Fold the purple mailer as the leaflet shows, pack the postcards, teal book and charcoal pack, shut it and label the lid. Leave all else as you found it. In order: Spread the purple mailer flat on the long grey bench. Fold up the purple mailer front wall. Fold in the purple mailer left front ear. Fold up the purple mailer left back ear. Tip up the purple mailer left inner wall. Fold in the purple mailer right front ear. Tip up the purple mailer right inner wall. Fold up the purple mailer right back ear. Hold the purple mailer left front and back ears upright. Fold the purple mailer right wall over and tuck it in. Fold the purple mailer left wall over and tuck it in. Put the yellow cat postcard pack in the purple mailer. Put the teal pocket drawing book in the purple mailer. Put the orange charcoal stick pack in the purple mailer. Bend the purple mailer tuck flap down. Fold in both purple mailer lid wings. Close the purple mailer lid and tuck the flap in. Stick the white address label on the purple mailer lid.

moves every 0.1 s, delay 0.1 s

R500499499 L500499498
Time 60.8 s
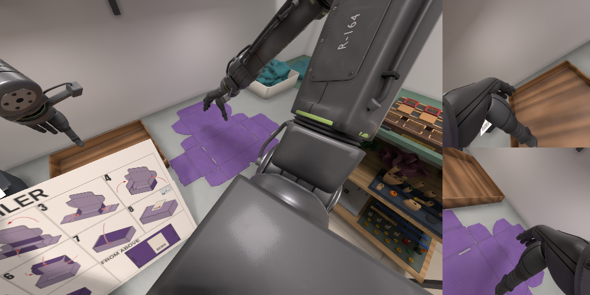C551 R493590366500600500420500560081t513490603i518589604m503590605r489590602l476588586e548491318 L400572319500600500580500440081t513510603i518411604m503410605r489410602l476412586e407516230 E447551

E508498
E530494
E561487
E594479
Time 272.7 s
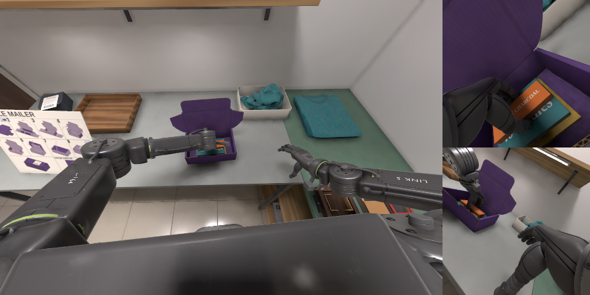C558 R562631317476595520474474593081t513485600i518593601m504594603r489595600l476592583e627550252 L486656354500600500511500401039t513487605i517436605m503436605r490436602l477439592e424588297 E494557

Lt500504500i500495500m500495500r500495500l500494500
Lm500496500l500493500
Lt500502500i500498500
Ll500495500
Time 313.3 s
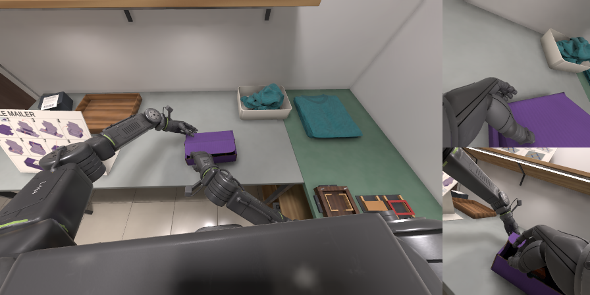C558 R473628314457587524482466592011t513532604i518565605m503546605r490547602l477549592e560627251 L466644364585542468500440420075t512504604i518417605m503417605r489416603l476417588e409585291 E494557

Ri500495500
Ri500495500
Rt500498500i500495500
Ri500495500
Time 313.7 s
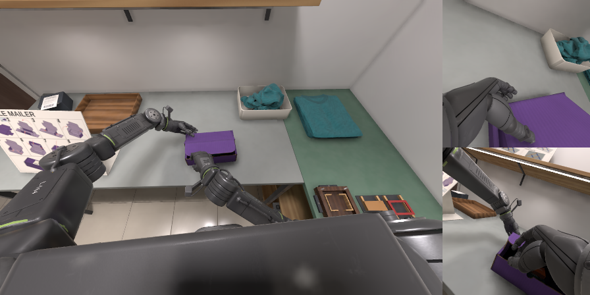C558 R473628314457587524482466592008t513532604i518559605m503547605r490547602l477549592e560627251 L466644364585542468500440420074t512504605i518417605m503417605r489416603l476417588e409585291 E494557

Ri500495500 Lt495498500
Rt500498500i500495500
Ri500495500
Ri500494500 Lt495499499
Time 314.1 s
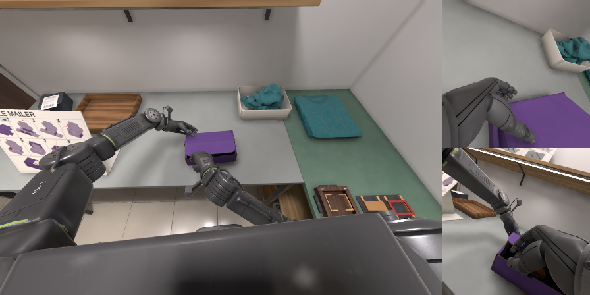C558 R473628314457587524482466592008t513530604i518553605m503547605r490547602l477549592e560627251 L466644364585542468500440420074t512504605i518417605m503417605r489416603l476417588e409585291 E494557

hold
Rt501512497i500494498m500497499
Rt500500501i500498500m500500501
Rt500501500i500498500m500499500 Lt496499500
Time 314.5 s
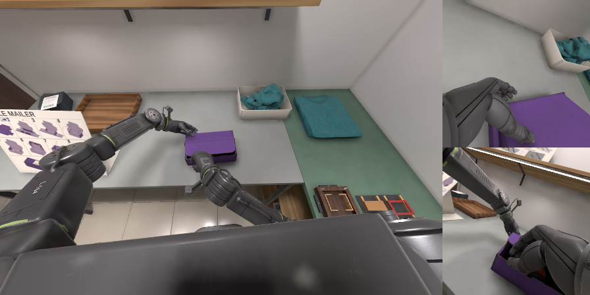C558 R473628314457587524482466592000t513534603i518546605m503546605r490547602l477549592e560627251 L466644364585543468499440420075t512504604i518417605m503417605r489416603l476417588e409585291 E494557

Rt501507497i500494498m500498499
R501499505502500500500t500500501i500501500m500501500
R502500513503500501500i500502500
R502506516504500501500i500502501
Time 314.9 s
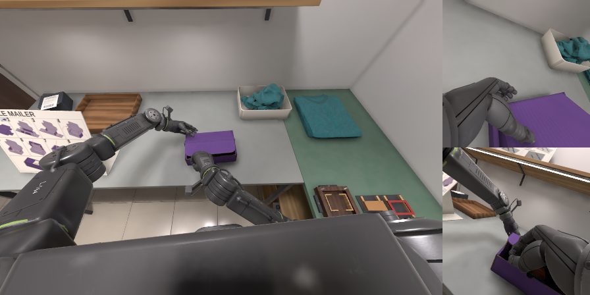C558 R473628314457587525482465592000t513534604i518545605m503545605r490547602l477549592e560627251 L466644364585543468499440420075t512504605i518417605m503417605r489416603l476417588e409585291 E494557

R501515515
R500523510
R499528506
R498530505502500500500 Lt496499499
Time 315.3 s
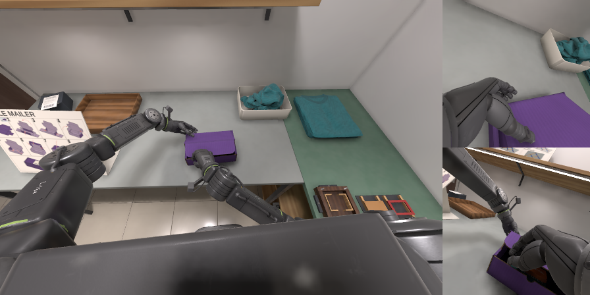C558 R473633319457586527483462591002t513532605i518547605m503547605r490544601l477549592e561627253 L465644364585543468500440420074t512504605i518417605m503417605r489416603l476417588e409585291 E494557

R497531506504499501500r499504501e502500497
R496529511508500502500e500500497 Lt497500499
R496525517513500503500r499505502e497501496 Lt499500500
R496518522517500503500e491501494 Lt501501500
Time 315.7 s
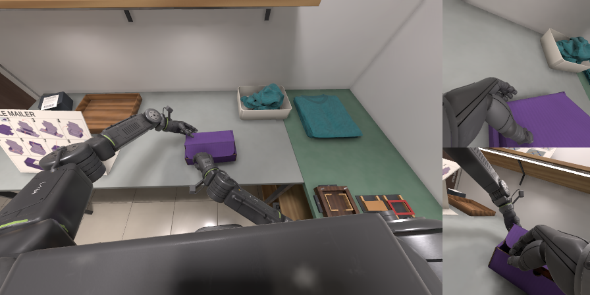C558 R472642322456584532483457589002t513532605i518546605m503547605r489545601l477549592e561627251 L465644364584543468499441419074t509503604i518417605m503417605r489416603l476416588e409585291 E494557

R496511525519499504500r500505502 Lt502501501
R497506520515499503500 Lt502501501
Rr500505502 Ll500501500
hold
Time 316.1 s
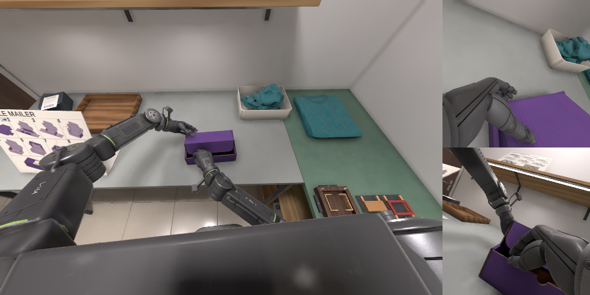C558 R471645329453575546485441580002t513532605i518546605m503547605r490546602l477549592e558627249 L465644364584543468499441419075t513505605i518417605m503417605r489416603l477416588e409585291 E494557

Rr499505501
Rr499505501
Lt499500499
hold
hold
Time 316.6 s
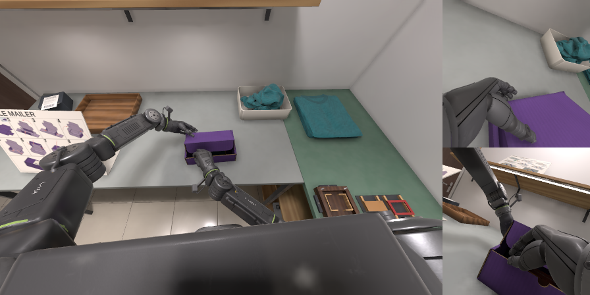C558 R471646330452574548485440578002t513532605i518546605m503547605r489547602l477549592e557628248 L465644364584543468499441419075t514505605i518417605m503417605r490416602l477417588e409585291 E494557

R500500500503500500500 L502500498505500500500
R500502500505501501500 L502501497510500500500e492502495
R499503500506501501500e492501490 L502501495513500500500t498499500
R499504498507501501500e493501492 L503502494515500500500t496498500
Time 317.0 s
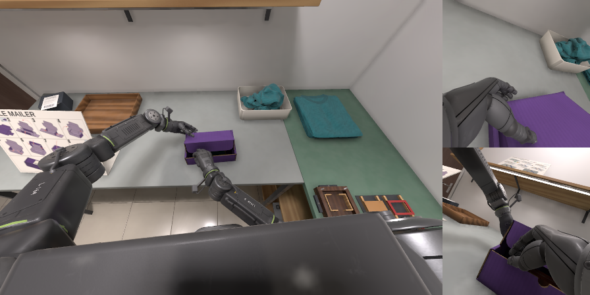C558 R471646330452573550485438577002t513532605i518546605m503547605r489548602l477549592e557628247 L465644364585544469499444417076t515506604i518417605m503417605r490416602l477417588e408586290 E494557

R500503496507501501500r500503501e496501493 L503503493515500500500
R501502490506500502500e500500490 L504503493516500500500t493498500
R505497479503500501500e507499484 L503503492517500500500t492498500
R510492470499500500500e516498481 L503503493518500500500t491498500
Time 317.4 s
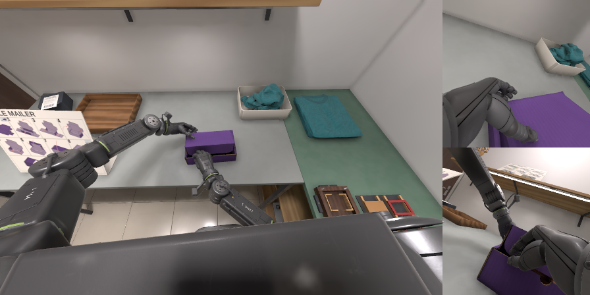C558 R470647329452568555487432573002t513532605i518546605m503547605r490547602l477549592e555628243 L466645363585548476499457410075t517505604i518417605m503417605r490416602l477417588e404587286 E494557

R522485475495499499500r500502501e529497487 L503503492518500500500
R535479487493498498500r500498499e542494501 L502502493518500500500t492499500
R544475498491497497500r500497499 L502502492519500500500t492500500
R548473504491497497500 L502503493519500500500
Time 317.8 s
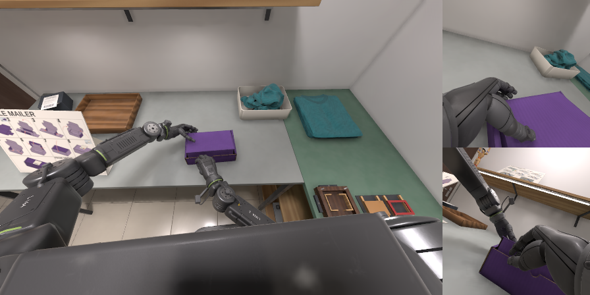C558 R476644322452570553486435574002t513532605i518546605m503547605r489550603l477549592e563627239 L466646361585551485499474403073t513502605i518417605m503417605r490416602l477417588e401590281 E494557

R549472506491497497500 L502505493519500500500t493503499l500498499
R549472507491497497500 L502505493518500499500l500497499
R549472507491496496500 L501504494513500499500t494504499
R546474506492497496500e555467530 Ll500502501
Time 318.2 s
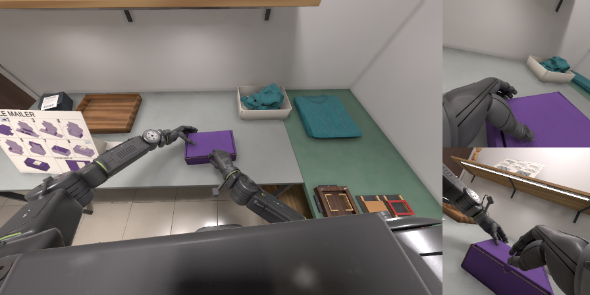C558 R491636324453577544482443580002t513532605i518546605m503547605r489547602l477549592e580622247 L466647360585553495498493400073t512502605i518417605m503417605r490416602l476415587e400597275 E494557

R534481504494498497500e540474522 Ll501504502
R519489502 Lt495502499
Lt497502499l500498499
Lt500495501i500503500m500501500
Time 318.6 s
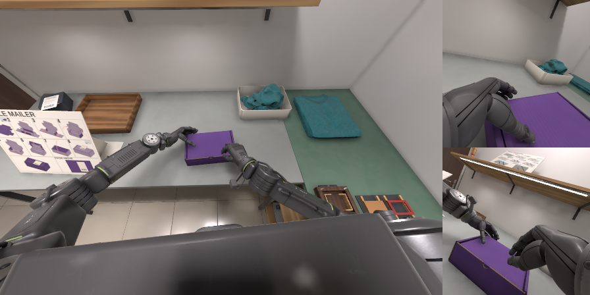C558 R502629325455581537478450583002t513532605i518546605m503547605r489547602l477549592e594614254 L466647359585553498498499400076t512505605i518417605m503417605r490416602l477417588e401600272 E494557

Lt500493502i500504501m500502501
Lt500492502i500504501l500498499
L501497499502500500500t499495500i500501500m500501500l500498499
L500484498509500501500t499496501i500501500
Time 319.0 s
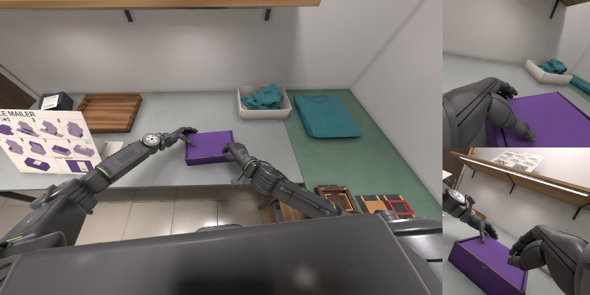C558 R503629325455581537477450584002t513532605i518546605m503547605r489547602l477549592e595613255 L466648359585553498498499400070t513502606i518420606m503419606r490416602l477414587e401600272 E494557

L497470496515500502500
L485466490517503507500t500506498i500496499m500498500l500504502
L471469484516506513500t500506498
L467477482511507515500
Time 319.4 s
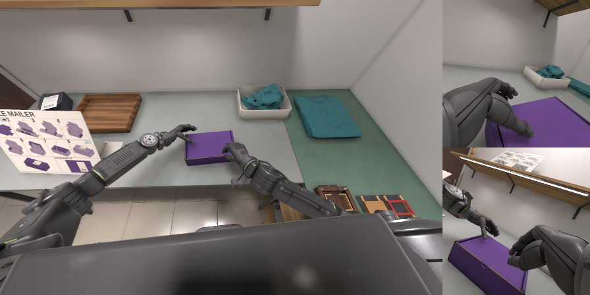C558 R503629325455581537477450584002t513532605i518546605m503547605r489547602l477549592e595613255 L465641358584555504498511401067t513499606i518420606m503419605r490416602l477413586e398599269 E494557

L476486487507506511500i500499500
Ll500501501
hold
Ll500500501
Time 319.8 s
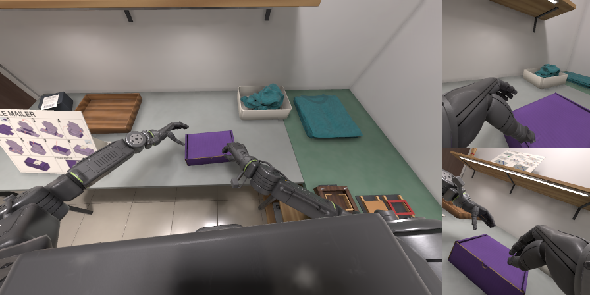C558 R503629326455581537477450584002t513532605i518546605m503547605r489547602l477549592e595613255 L457636354576565505489520403075t512504604i518417605m503417605r490416602l476416588e390593265 E494557

R501499499
L497498497501500501500
R500500499 L487494493503502506500
R500500500 L476490488505504511500
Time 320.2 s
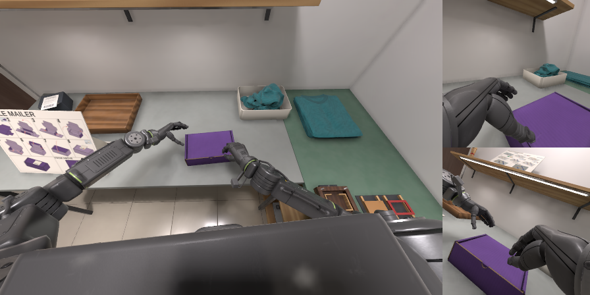C558 R503629325455581537477450584002t513532605i518546605m503547605r489547602l477549592e595613255 L456636354576565505489520403074t513504604i518417605m503417605r490416602l477418589e390593264 E494557

L466485483508507516500
L463485482508508518500
L473488486506506513500
L485493491
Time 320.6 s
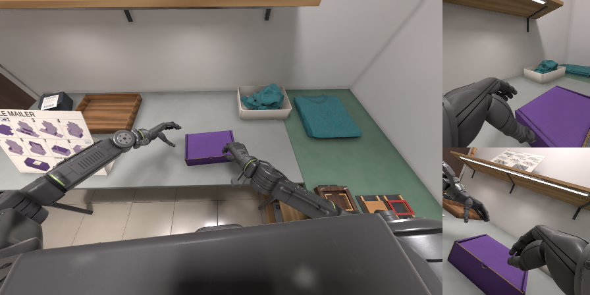C558 R503629326455581537477450584002t513532605i518546605m503547605r489547602l477549592e595613255 L447633350566575506480525405074t513504604i518417605m503417605r490416602l477418589e384587260 E494557

L495497496501502503500
hold
hold
R501500499
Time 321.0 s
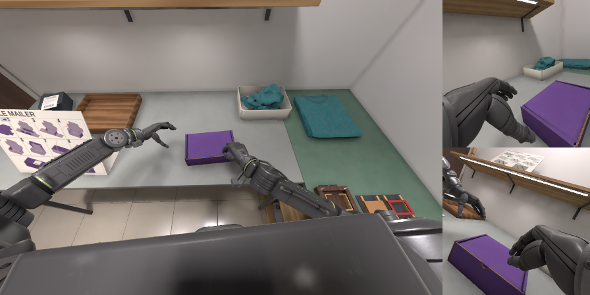C558 R503629326455581537477450584002t513532605i518546605m503547605r489547602l477549592e595613255 L443631348561579506475526407074t513504604i518417605m503417605r490416602l477418589e382584258 E494557

R507500501t500497500i500503500m500503500r500503500l500503500 L496493500502498500500t500504500i500496500m500496500r500497500l500496498
R527500506501500498500t500494500i500506500m500506500r500506500l500506500 L484477502508495501500t500506499i500494499m500493500r500494500l500494497
R548499512502500495500 L472459503513491501500
R564499515503499493500 L464447504517489501500
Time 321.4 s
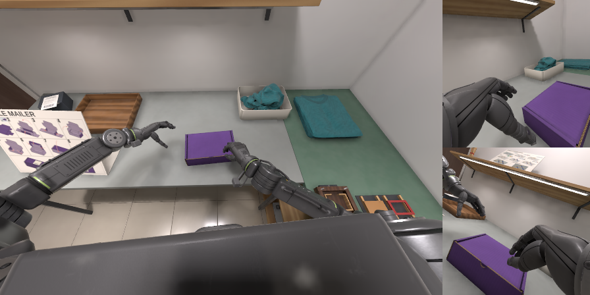C558 R505629326455582537477450584007t513530605i518549605m503549605r489550602l477552592e597612255 L441630348561579509477528407081t512508604i518413605m503414606r489413603l477415587e381583257 E494557

R570499517503499493500 L460441505519487501500
R572499518503500493500e546445496 L458439505520487501500
R572499518503500493500e539445496 L457439506520487502500
R572499518503500492500 L457439506520487502500
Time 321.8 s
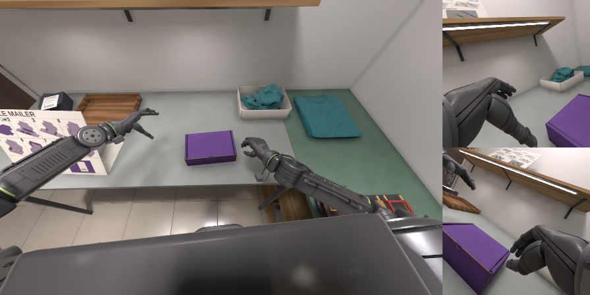C558 R526629332461583539473449582014t513526605i518552605m503553605r489553602l477555592e612598254 L429613351557576531488545411081t512510603i518411604m503410605r489410602l477412586e375576249 E494557

R572499518503500492500 L457439506521487502500
R572499518503500492500 L457439506521487501500
R572499518503500492500 L457440506521487501500
R571499518502500492500 L457440506520486501500
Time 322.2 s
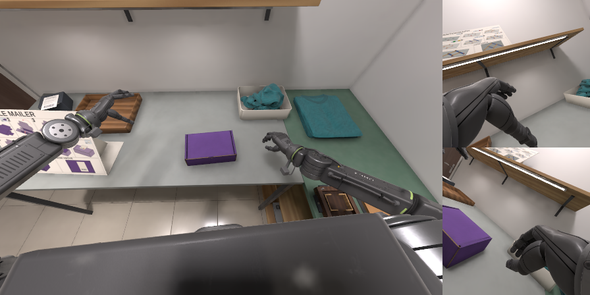C558 R549629338467585541469449580014t513526605i518552605m503553605r489553602l477555592e621581251 L415593354549568554499563422081t512510603i518411604m503410605r489410602l477412586e372571241 E494557

R572499518502500492500 L460446506518487501500
R572499518503501492500 L472462504513491501500
R566499516503501493500
R546500511
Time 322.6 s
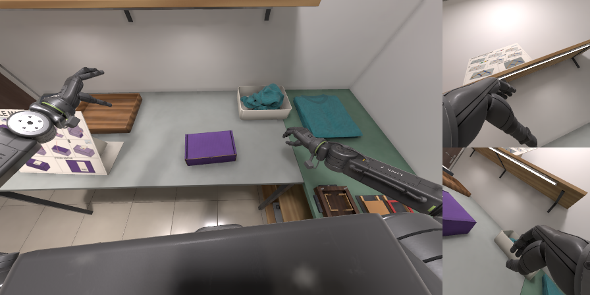C558 R571629344474586543464450579014t513526605i518552605m503553605r489553602l477555592e625573248 L402576357540556572507577437081t512510603i518411604m503410605r489410602l477412586e372572238 E494557

R525500505
hold
hold
hold
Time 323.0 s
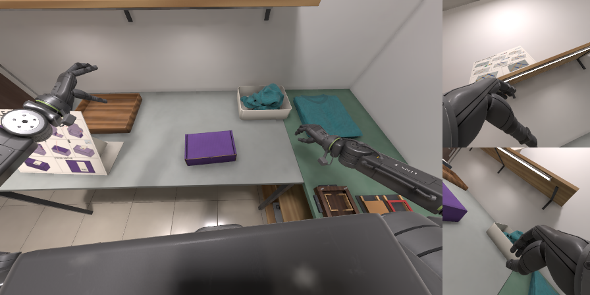C558 R583629347478586545463450578014t513526605i518552605m503553605r489553602l477555592e625572247 L401574357539554575508579439081t512510603i518411604m503410605r489410602l477412586e373573237 E494557

R500499499
hold
B501504500
B501509499
B502516499
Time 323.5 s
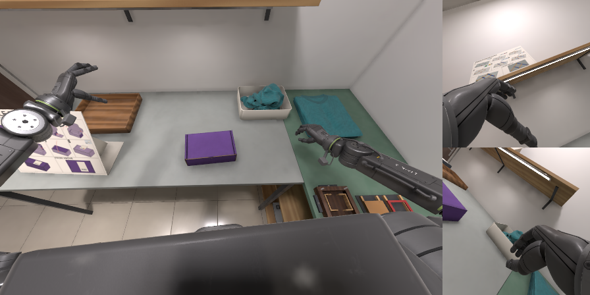C558 R583629347478586545463450578014t513526605i518552605m503553605r489553602l477555592e624572247 L401574357539554575508579439081t512510603i518411604m503410605r489410602l477412586e372573237 E494557

B503521499
L496500498 B505527499
B505532498
B506538498
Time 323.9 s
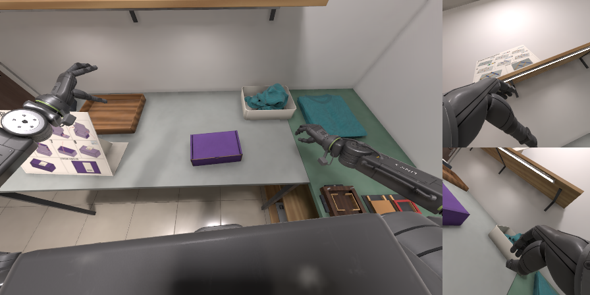C558 R583629348478586545463450578014t513526605i518552605m503553605r489553602l477555592e624572247 L400574357539554575508579439081t512510603i518411604m503410605r489410602l477412586e372574238 E494557

B507543497
B507547497
B508551497
B509556497
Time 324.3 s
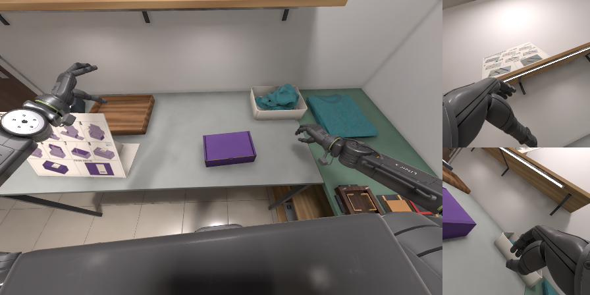C558 R583629347478586545463450578014t513526605i518552605m503553605r489553602l477555592e624572247 L400574357539554575508579439081t512510603i518411604m503410605r489410602l477412586e372573237 E494557

B509560497
B509563496
B510565496
B511568496
